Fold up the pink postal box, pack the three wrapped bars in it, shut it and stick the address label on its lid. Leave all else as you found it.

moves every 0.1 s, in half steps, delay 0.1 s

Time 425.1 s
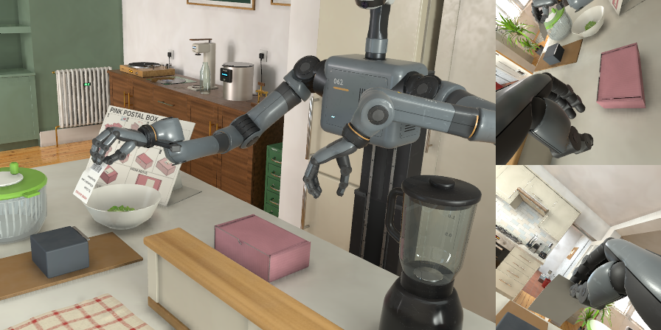C518 R410616602442567453448426458000t517544622i524555624m506558624r487554620e502618704 L554615561508600498596491475035t517479624i526427625m506427625r485427621e659576568

R566512504515476489500
R579518506518472488500
R581520505520472487500
R580522503521472488500
R580522499519472489500
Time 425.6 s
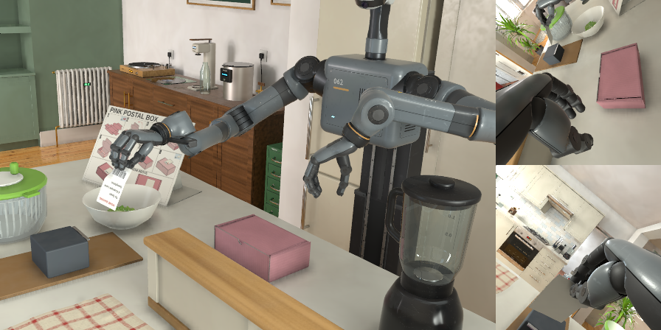C518 R431621603461579453454439435000t517544622i524555624m506558624r487554620e494609723 L554615561508600498596491475035t517479624i526427625m506427625r485427621e659576568

R580522499518472488500
R579520502520470487500
R580518503520470487500i499491497m500495498
R579518502518472488500
R579518502516470488500
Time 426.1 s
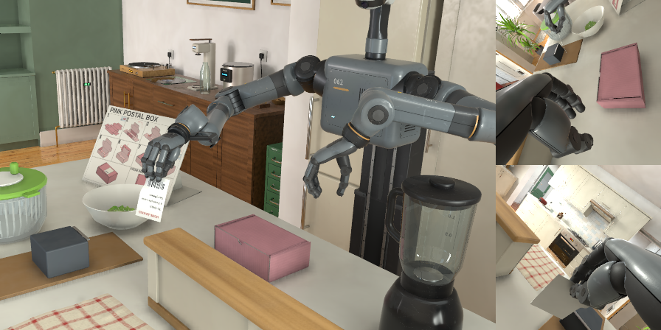C518 R451627603480589460467455417000t517544622i524555624m506557624r487554620e488594730 L554615561508600498596491475035t517479624i526427625m506427625r485427621e659576568

R579516502513468490500
R576512501508468493500
R573508500500466496500
R572506501496466497500
R570506502495464498500
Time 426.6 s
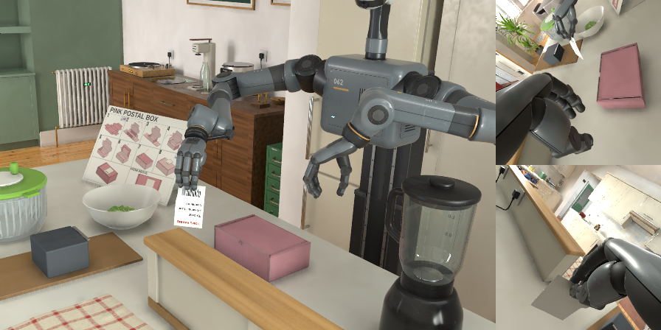C518 R473631604498593463492463408000t517543622i524555624m506557624r487554620e485584732 L554615561508600498596491475035t517479624i526427625m506427625r485427621e659576568

R571506499495464498500e489444488
R566506500495468498500e489442485
R553504500495474498500e492454482
R541502500496478497500e496480489
R537502500499482498500e499504494
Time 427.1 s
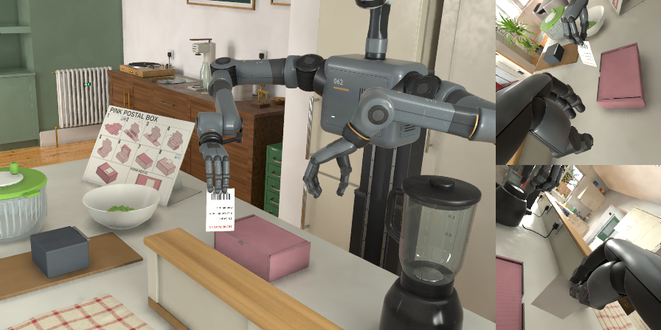C518 R490633604510591459518458411000t517543622i524555624m506557624r487554620e483572729 L554615561508600498596491475035t517479624i526427625m506427625r485427621e659576568

R539504501499482498500e501520497
R548506500497474499500e502532495
R562506500495468498500
R571504499492466498500
R571504499493464499500
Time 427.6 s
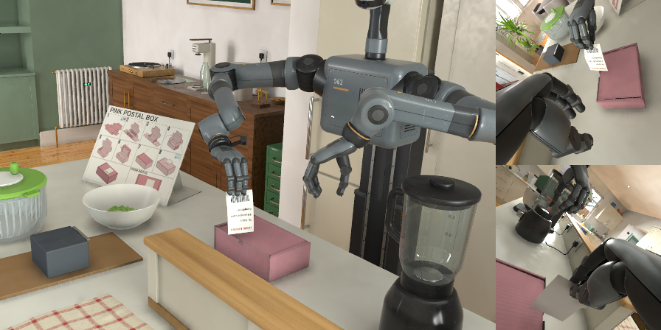C518 R505634604521589459538454420000t517543622i524555624m506557624r487554620e484582727 L554615561508600498596491475035t517479624i526427625m506427625r485427621e659576568

R569506500495464498500
R564506499495468498500
R538504499497480499500
hold
R501500502
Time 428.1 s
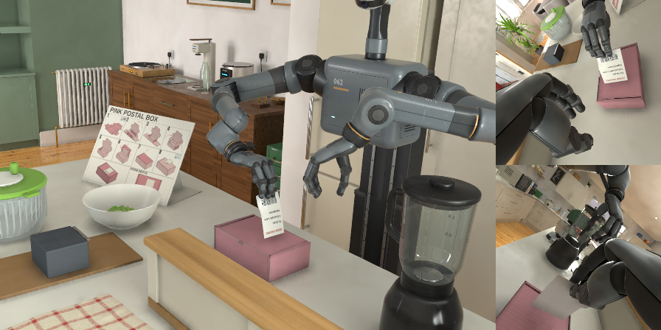C518 R520635604532587462557450434000t517543622i524555624m506557624r487554620e485590723 L554615561508600498596491475035t517479624i526427625m506427625r485427621e659576568

R501500502
R500502500499500498500
R502514495496500497500
R501526490495502496500
R497526495495502496500t502509497i499491496
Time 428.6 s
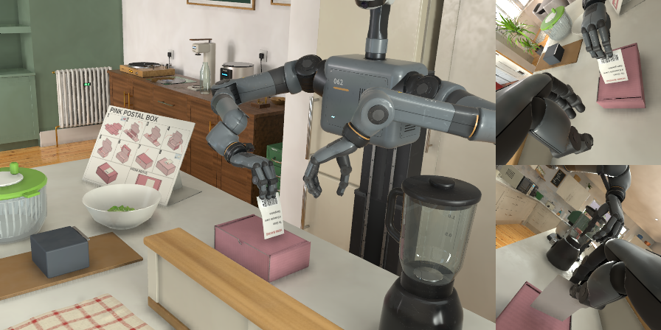C518 R520637603533586461556448435000t517543622i524555624m506557624r487554620e486594722 L554615561508600498596491475035t517479624i526427625m506427625r485427621e659576568

R494524501495500496500e507518501
R491522508
R489518513
R493510508
hold
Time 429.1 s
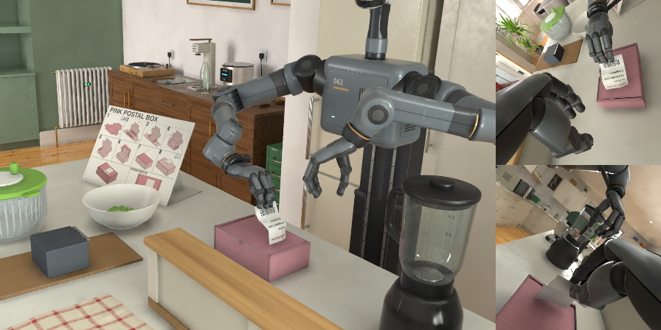C518 R518643604535584458554445436000t517542623i524554624m506556624r487554620e488597724 L554615561508600498596491475035t517479624i526427625m506427625r485427621e659576568

R500500500
hold
Rt502508498i500494498m500497499
R502504495501500502500t501503499i500498499m500499499
R502508492505500504500t500499500i500501500m500501500r500501500
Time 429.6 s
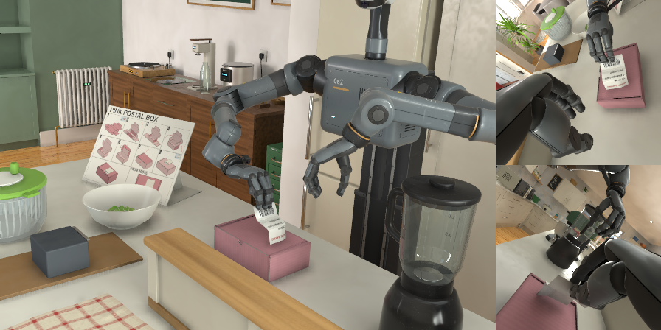C518 R518644604535584459555446436000t517542623i524554624m506557624r487554620e488597723 L554615561508600498596491475035t517479624i526427625m506427625r485427621e659576568

R501512497505500504500t500498500i500501500r500502500
R495514503505500504500t500498500i500502500m500502500r500503500
R494514506507502505500t500497500i500503500m500503500r500503500
R495514507508502507500t500492500i501506500m500506500r499506500
R498514505509500509500t500483500i501512501m500512501r499510501
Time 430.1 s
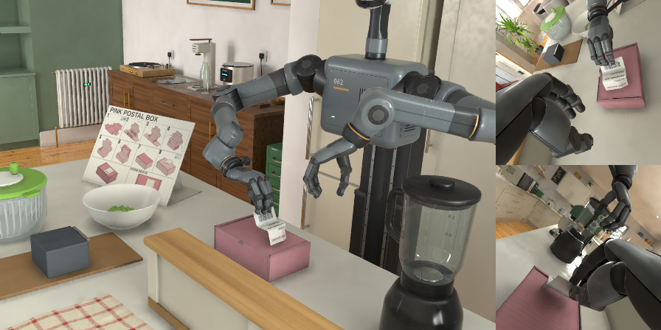C518 R517647604531588463556452433002t516539623i524557624m506559624r486557620e487595722 L554615561508600498596491475035t517479624i526427625m506427625r485427621e659576568

R499514503509498509500t501476500i502517501m500516501r499516501
R498516501509500509500t501471499i502519501m500519501r498519501
R500516500510500510500t501469497i502519500m500518500r499514501
R500516500512500509500t501473496i501514500m500514500r499514500
R502514499512500509500t500481496m500506500r499509500
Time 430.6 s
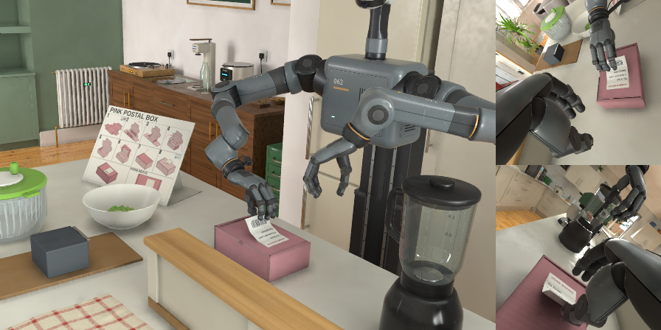C518 R517652605524593472560463429062t518504622i527581625m506583625r485579621e485591718 L554615561508600498596491475035t517479624i526427625m506427625r485427621e659576568

R503512498510500510500t500490498m500502500
R503512498510500510500t499497500r500503500e493476479
R503512496512500509500t499502501
R504510495513500511500t499506501
R506510494513500511500t499509501
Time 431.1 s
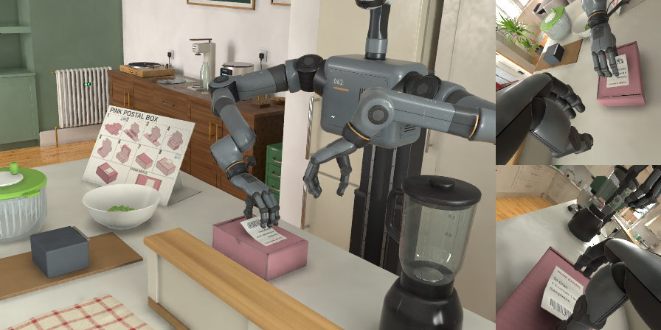C518 R517656605515597483563477426078t518493620i527587625m506587625r484587621e484586712 L554615561508600498596491475035t517479624i526427625m506427625r485427621e659576568

R505510493513500511500t499506500
R505510493510500510500t499504500
R508512493510500510500t498503500
R508516493511500508500t498504501
R509516491511500508500
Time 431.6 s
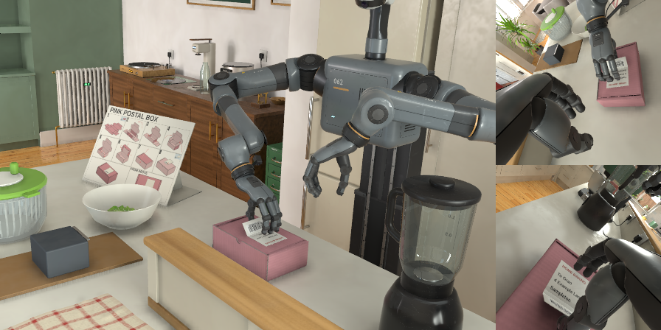C518 R517658604504600494564493424071t516499621i527587625m506587625r484587621e484583705 L554614562508600498596491475035t517479624i526427625m506427625r485427621e659576568

R507514492509500509500t499504501
R504510495507500508500t500503500
R502510499508500507500t500504500
R500510500508500507500
Rt501502501r500498500
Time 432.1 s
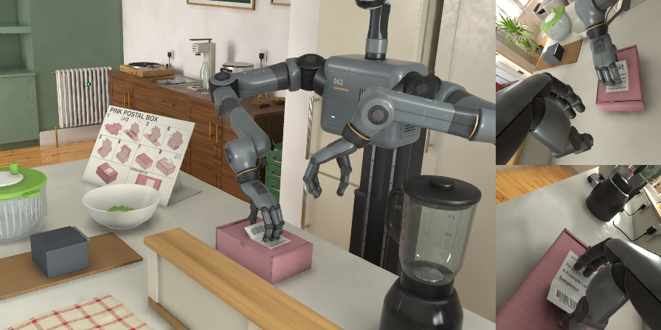C518 R518661603497600503564504424067t516503622i527587625m506587625r484587621e485582700 L554615561508600498596491475035t517479624i526427625m506427625r485427621e659576568

Rt501506502i500498500m500498500r500494500
Rt502510502i500495500m500497500
Rt501512501
Rr500505500
Rt500502500i500498500m500500499
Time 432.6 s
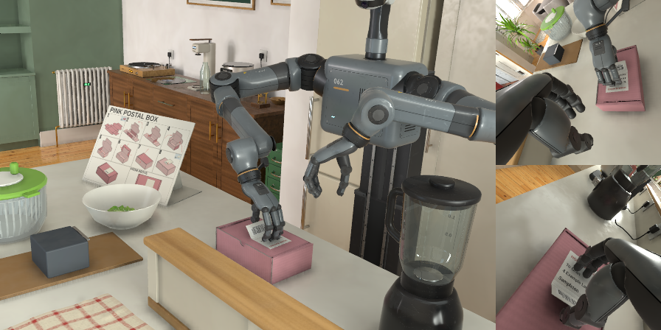C518 R519661602497600504564505424055t517513624i527585625m506585625r484581621e485582699 L554615561508600498596491475035t517479624i526427625m506427625r485427621e659576568

Rt500499500i500499500m500501500
R496508505t500492501i500504501m500506500r499506500
R495508507t500482500i501513501m500515501r499511500
R493508508t500477498i502519499m500519500r499515500
R495508507t500481498i502519498m500516500
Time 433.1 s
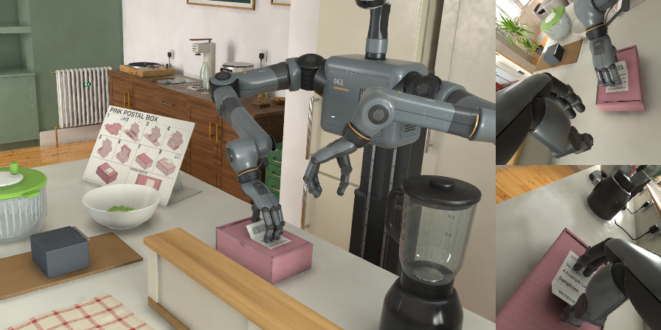C518 R518661603497600504564505424072t517503624i527589626m506594625r483594621e485582700 L554614561508600498596491475035t517479624i526427625m506427625r485427621e659576568

R497508506i501514497m500510499r499508500
R498508505i500504499m500509499r500505500
R497508504m500508499
R497506506m500508500
R497506506m500507500
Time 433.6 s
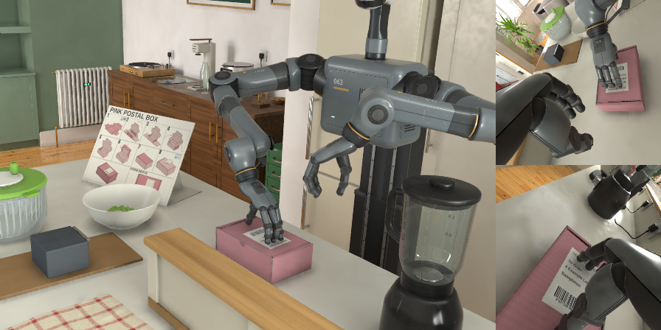C518 R517661605497600503564505423096t517488622i529606623m506606624r482606621e484582702 L554615561508600498596491475035t517479624i526427625m506427625r485427621e659576568

R496506505e499492498
R496506505
R496504505
R497504506m500500501
R496504505
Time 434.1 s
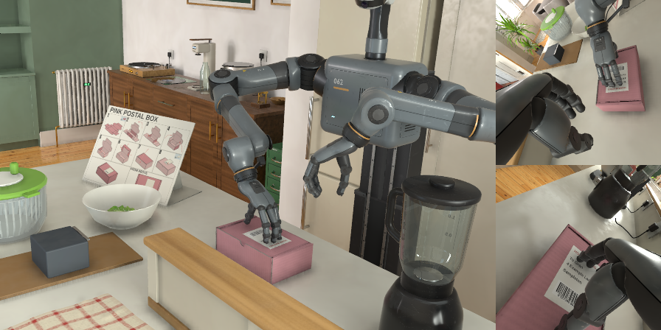C518 R516661606496600504564505424096t517488622i529606623m506611624r482606621e484580703 L554615561508600498596491475035t517479624i526427625m506427625r485427621e659576568

R497504504m500497501
Rm500496501
Rm500494501
Rm500493501
Rm500492501
Rm500492501
hold
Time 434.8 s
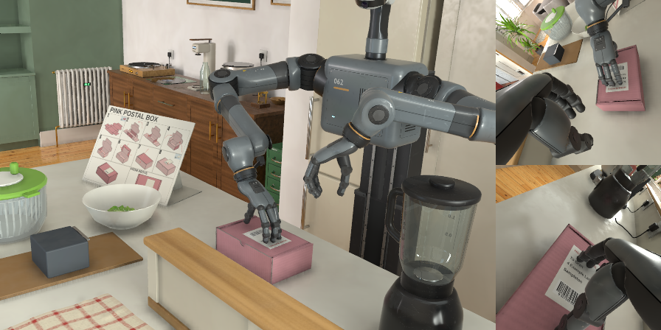C518 R516661606497600504564505424096t517488622i529606623m506608624r482606621e484580703 L554615561508600498596491475035t517479624i526427625m506427625r485427621e659576568

Rm500493501
hold
hold
hold
hold
hold
Rm500496502
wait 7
Rm500497500
hold
hold
hold
Rm500497501
hold
Rm500498501
hold
hold
hold
R499502503 L500496500
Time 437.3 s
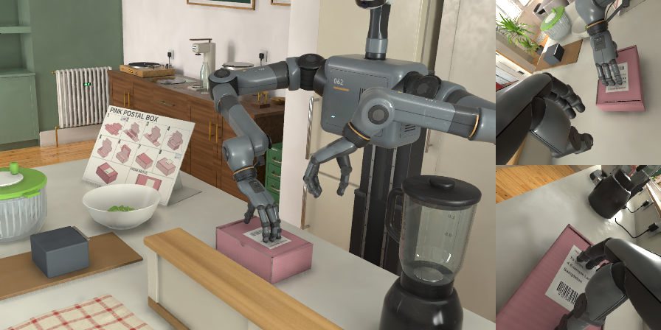C518 R516661606497600503564505424096t517488622i529606623m506606625r482606621e484580703 L554615561508600498596491475035t517479624i526427625m506427625r485427621e659576568

R499492503e501486497 L500486500e500486500
R498474501e501468497 L500470500e500468500
R498456501m500501500e501456497 L500456500e500458500
R501446502m500502499e500452500 L501446502e497454499
R501444502e498452501 L501446502e497454499
